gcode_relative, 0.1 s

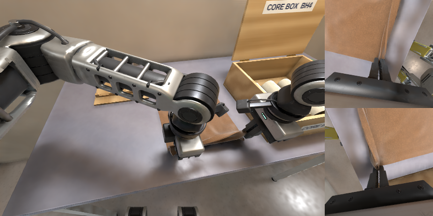R 326 -256 50, 13 2 -99, 98 17 13, 5. L 288 -45 49, 12 3 -99, -98 -17 -13, 6. Base. Head 0 49. Camera 118 0 399, 66 0 -75, 0 -100 0

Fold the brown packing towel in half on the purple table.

T1 G91 G1 X-3.4 Y-0.6 Z-3.7 A-0.2 B0.9 C0.2 S3.5
T2 G91 G1 X-3.9 Y-0.9 Z-3.5 A-0.2 B1.0 C0.0 S7.1
